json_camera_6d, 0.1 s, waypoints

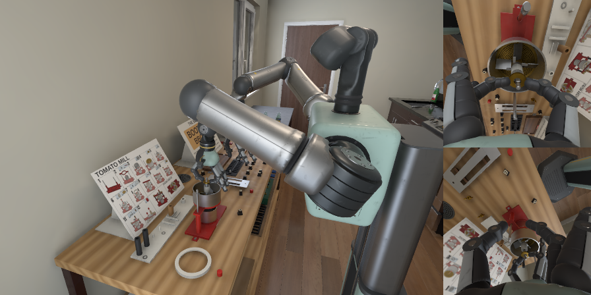R 55 35 1078, -1 94 35, 66 27 -70, 30, tips 0 -25 145, 23 101 131, 0 22 146, -23 101 131. L -59 139 985, -4 92 38, -94 -16 29, 21, tips 0 21 129, 23 -86 142, 0 -18 131, -23 -78 145. Base. Camera 676, 1 -93 -36
{"right": {"position": [0.055, 0.035, 1.078], "rotation": [0.748, -0.228, 0.623, 0.663, 0.267, -0.699], "gripper": 0.030, "thumb": [0.000, -0.025, 0.145], "index": [0.023, 0.101, 0.131], "middle": [0.000, 0.022, 0.146], "ring": [-0.023, 0.101, 0.131]}, "left": {"position": [-0.059, 0.139, 0.985], "rotation": [-0.331, 0.348, -0.877, -0.943, -0.157, 0.293], "gripper": 0.021, "thumb": [0.000, 0.021, 0.129], "index": [0.023, -0.086, 0.142], "middle": [0.000, -0.018, 0.131], "ring": [-0.023, -0.078, 0.145]}, "base": [0.000, 0.000, 0.000]}

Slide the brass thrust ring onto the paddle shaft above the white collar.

{"right": {"position": [0.054, 0.036, 1.078], "rotation": [0.748, -0.228, 0.623, 0.663, 0.267, -0.699], "gripper": 0.031, "thumb": [0.000, -0.025, 0.145], "index": [0.023, 0.104, 0.128], "middle": [0.000, 0.023, 0.146], "ring": [-0.023, 0.104, 0.128]}, "left": {"position": [-0.059, 0.145, 0.987], "rotation": [-0.331, 0.348, -0.877, -0.943, -0.157, 0.293], "gripper": 0.007, "thumb": [0.000, 0.016, 0.126], "index": [0.023, -0.089, 0.140], "middle": [0.000, -0.013, 0.128], "ring": [-0.023, -0.078, 0.144]}, "base": [0.000, 0.000, 0.000]}
